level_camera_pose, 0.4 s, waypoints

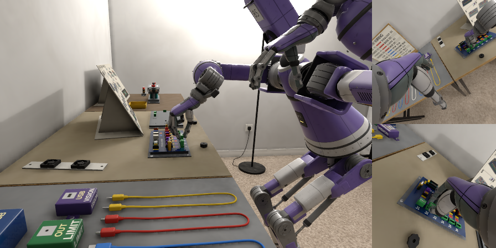R -14 266 832, 0 100 0, -99 0 -11, 8, tips 15 35 124, 24 57 126, 6 58 125, -10 44 55. L 223 58 601, 0 100 0, 99 0 10, 96, tips 15 12 123, 21 -106 124, 4 -106 125, -13 -107 122. Base. Camera 317, 0 26 96, 100 -1 0
R496567458500600500401500489008t500500500i500500500m500500500r500500500 L556514400500600500599500510096t500500500i500500500m500500500r500500500 B500500500

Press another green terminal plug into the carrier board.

R496568458500600500401500489000t504522491i498488495m499490496r500499501
